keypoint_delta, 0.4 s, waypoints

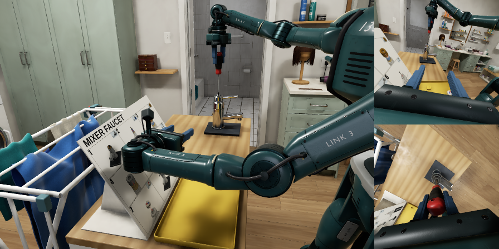R 141 164 1237, 0 100 -1, 83 0 56, 33. L -29 298 726, 48 6 88, 88 1 -48, 56. Base. Camera 508, -1 36 93, 100 3 0

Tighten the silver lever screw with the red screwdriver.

R499500501530500514473500483 L500501501 B500500500
